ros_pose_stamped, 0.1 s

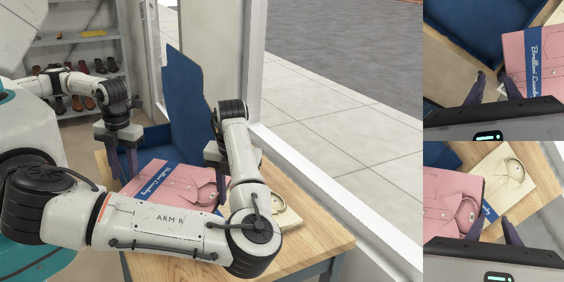R 483 -237 942, 10 2 -99, 40 -92 2, 48. L 351 61 939, 0 1 -100, 40 -92 -1, 48. Base. Camera -54 -691 1513, 62 61 -49, 70 -71 0
right_pose: {position: {x: 0.4830, y: -0.2369, z: 0.9415}, orientation: {x: -0.978, y: -0.203, z: -0.054, w: 0.001}}
right_gripper: {position: 0.0479}
left_pose: {position: {x: 0.3512, y: 0.0607, z: 0.9388}, orientation: {x: -0.979, y: -0.205, z: 0.000, w: 0.003}}
left_gripper: {position: 0.0483}
base: {forward: 0.0000, left: 0.0000, turn_left: 0.000}

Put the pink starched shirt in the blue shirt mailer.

right_pose: {position: {x: 0.4564, y: -0.2016, z: 0.9421}, orientation: {x: -0.993, y: -0.107, z: -0.046, w: 0.005}}
right_gripper: {position: 0.0500}
left_pose: {position: {x: 0.3915, y: 0.1038, z: 0.9408}, orientation: {x: -0.994, y: -0.106, z: -0.007, w: -0.002}}
left_gripper: {position: 0.0499}
